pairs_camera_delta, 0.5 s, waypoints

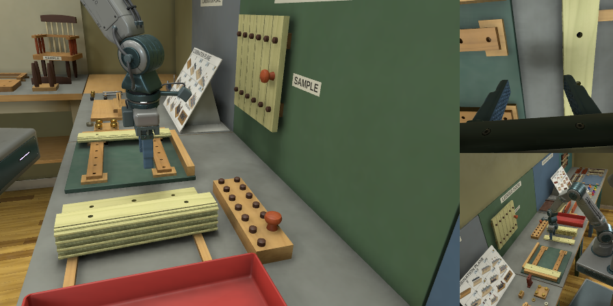R -191 4 750, -8 88 47, 34 46 -82, 68. Base. Camera 1212, 5 -92 -38

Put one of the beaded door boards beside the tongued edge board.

position x=+77 y=+51 z=-160 rotation rx=-5.4 ry=-0.4 rz=-2.2 | base forward=+0 left=+0 turn_left=+0.0
